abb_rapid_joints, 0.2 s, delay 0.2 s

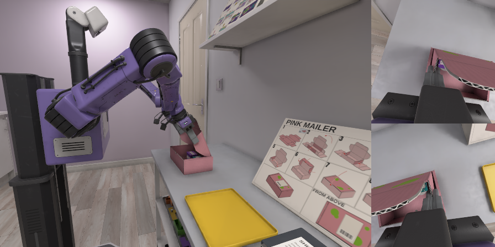R joints 129 31 57 120 -78 -73 114, 505 -85 153, 52 -1 -85, -6 -100 -2, 3. L joints 135 35 51 124 -80 -69 110, 501 119 154, 53 2 -85, 6 -100 2, 2. Torso joints 645. Base. Camera 212 -817 362, 32 93 -16, 95 -32 0
T_ROB_R: MoveAbsJ [129.5,30.6,56.8,119.7,-78.4,-73.3,113.5], vmax, fine, tool0;
T_ROB_R: g_MoveTo 2.8;
T_ROB_L: MoveAbsJ [134.9,35.4,50.8,123.9,-80.1,-69.4,110.1], vmax, fine, tool0;
T_ROB_L: g_MoveTo 2.4;
Set_torso [644.6];
Set_base [0.0,0.0,0.0];

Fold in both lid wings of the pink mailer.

T_ROB_R: MoveAbsJ [130.1,27.8,51.1,130.8,-101.4,-75.6,137.6], vmax, fine, tool0;
T_ROB_R: g_MoveTo 4.7;
T_ROB_L: MoveAbsJ [134.2,33.2,45.8,134.7,-104.6,-72.6,135.4], vmax, fine, tool0;
T_ROB_L: g_MoveTo 3.6;
Set_torso [643.8];
Set_base [-0.1,0.0,0.0];
